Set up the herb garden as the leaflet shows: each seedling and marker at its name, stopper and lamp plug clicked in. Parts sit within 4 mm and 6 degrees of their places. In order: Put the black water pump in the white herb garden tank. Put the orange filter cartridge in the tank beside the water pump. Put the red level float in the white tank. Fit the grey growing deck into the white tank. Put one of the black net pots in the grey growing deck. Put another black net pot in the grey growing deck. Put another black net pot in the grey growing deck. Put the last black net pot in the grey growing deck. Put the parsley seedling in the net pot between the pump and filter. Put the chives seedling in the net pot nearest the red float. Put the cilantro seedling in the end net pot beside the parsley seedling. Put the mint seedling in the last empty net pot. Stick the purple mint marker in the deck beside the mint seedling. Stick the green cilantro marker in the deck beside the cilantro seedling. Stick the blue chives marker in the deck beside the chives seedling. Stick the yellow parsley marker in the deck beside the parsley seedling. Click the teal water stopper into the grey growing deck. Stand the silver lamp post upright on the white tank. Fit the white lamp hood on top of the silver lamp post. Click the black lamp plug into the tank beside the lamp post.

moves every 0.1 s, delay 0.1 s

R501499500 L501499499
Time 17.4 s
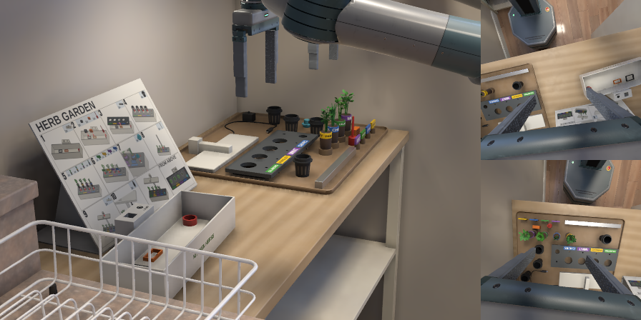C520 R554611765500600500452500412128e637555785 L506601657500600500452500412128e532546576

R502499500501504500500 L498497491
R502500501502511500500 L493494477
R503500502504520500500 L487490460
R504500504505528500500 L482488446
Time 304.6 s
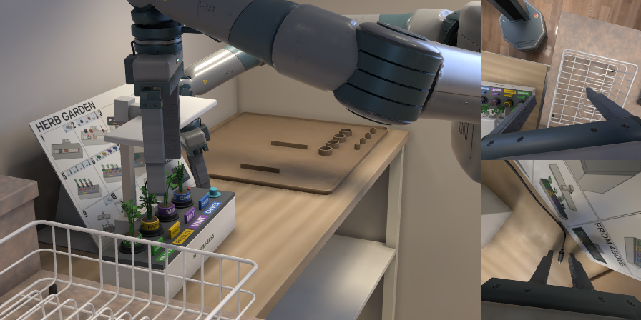C520 R476671678522597507467500595039e532581715 L471593504500600500493500400128e540547459

hold
hold
R501499501500500500467
hold
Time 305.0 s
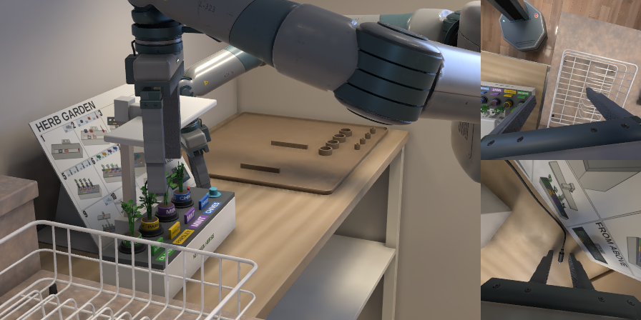C520 R476672678521597507467500595039e532581715 L471593504500600500493500400128e540547459

hold
R501499500
hold
hold
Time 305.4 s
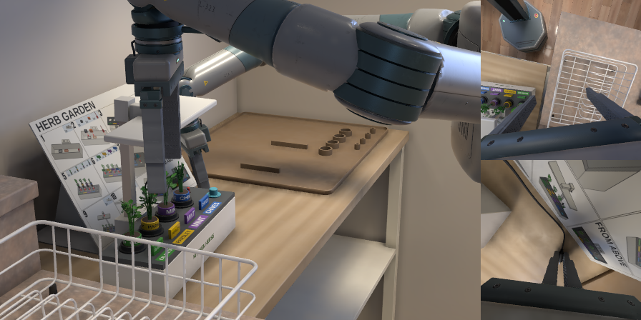C520 R476672679522597507467500595011e532581715 L471593504500600500493500400128e540547459

hold
R500485499499500502500
R498471496497499503500
R495461490494496507500
R493463484490494510500
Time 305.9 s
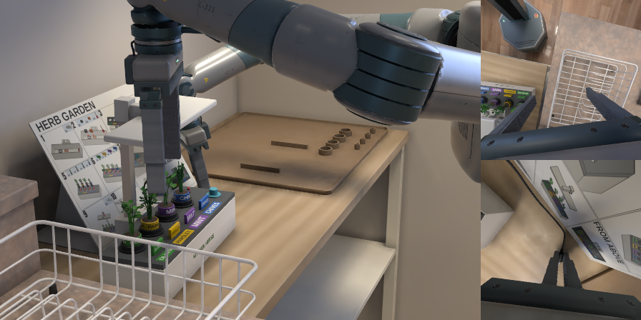C520 R475668678520598506467501594011e533579716 L471593504500600500493500400128e540547459

R490469479487492513500
R488474477485491514500
R487479475484491515500
R486482474484490516500
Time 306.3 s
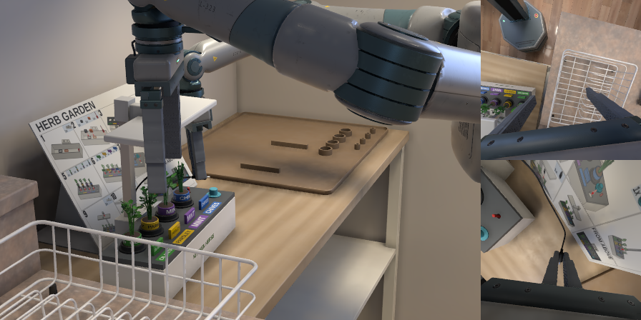C520 R472657672507600495459507591011e537575722 L471593504500600500493500400128e540547459

R487484474484490516500
R487484474484490517500
R487485474483491517500
R488486474483491516500
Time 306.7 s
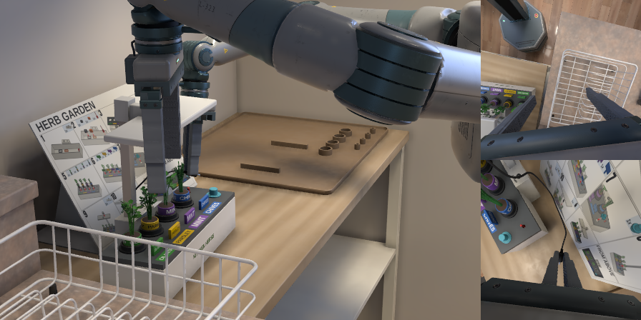C520 R467652663491597477447515584011e543577728 L471593504500600500493500400128e540547459

R488486474483490516500
R488485474484490516500
R488485474484490517500
R489485474484491517500
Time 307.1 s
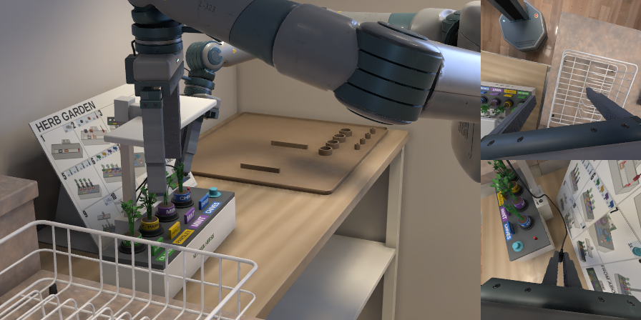C520 R463648655478588458435519574011e547582732 L471593504500600500493500400128e540547459

R489485475483491517500
R490484474483491517500
R490484474484490517500
R490484475484490517500
